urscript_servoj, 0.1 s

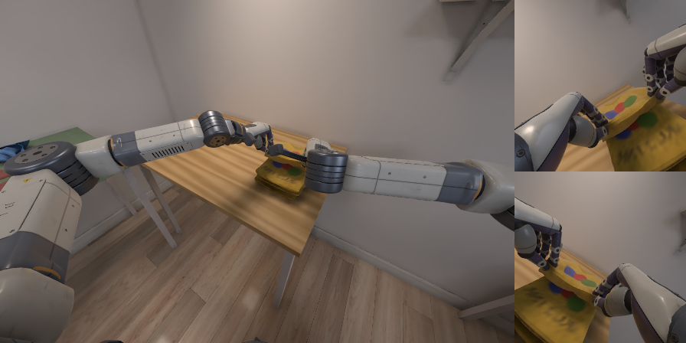R joints 95 32 -92 121 30 -92 105, 581 -66 129, 47 9 -88, 86 -25 44, 1, tips 16 41 124, 22 54 127, 5 58 125, -12 49 121, -28 50 109. L joints 90 44 -86 101 62 -34 42, 643 54 128, 28 -38 -88, -77 47 -44, 0, tips 16 -38 124, 22 -53 126, 6 -54 126, -13 -47 122, -28 -49 109. Torso joints 533. Base. Head 9 40. Camera 134 13 454, 76 12 -64, 16 -99 0
servoj([1.6518, 0.5657, -1.6000, 2.1080, 0.5171, -1.6126, 1.8297]) # right
rq_move(253) # right
set_thumb([0.016, 0.041, 0.124]) # right
set_index([0.022, 0.054, 0.127]) # right
set_middle([0.005, 0.058, 0.125]) # right
set_ring([-0.012, 0.049, 0.121]) # right
set_little([-0.028, 0.050, 0.109]) # right
servoj([1.5676, 0.7675, -1.5084, 1.7715, 1.0860, -0.5936, 0.7352]) # left
rq_move(254) # left
set_thumb([0.016, -0.038, 0.124]) # left
set_index([0.022, -0.053, 0.126]) # left
set_middle([0.006, -0.054, 0.126]) # left
set_ring([-0.013, -0.047, 0.122]) # left
set_little([-0.028, -0.049, 0.109]) # left
set_torso([0.533])
set_base([0.000, 0.000, 0.0000])
set_head([0.1601, 0.6997])

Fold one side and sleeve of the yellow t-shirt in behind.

servoj([1.6361, 0.5575, -1.6028, 2.1300, 0.5092, -1.6342, 1.8506]) # right
rq_move(255) # right
set_thumb([0.020, 0.078, 0.103]) # right
set_index([0.018, 0.027, 0.114]) # right
set_middle([0.005, 0.049, 0.121]) # right
set_ring([-0.012, 0.049, 0.122]) # right
set_little([-0.028, 0.051, 0.109]) # right
servoj([1.5483, 0.7935, -1.5072, 1.8068, 1.0562, -0.5906, 0.7537]) # left
rq_move(255) # left
set_thumb([0.021, -0.075, 0.104]) # left
set_index([0.019, -0.029, 0.115]) # left
set_middle([0.005, -0.042, 0.120]) # left
set_little([-0.027, -0.049, 0.109]) # left
set_base([0.000, 0.000, -0.0002])
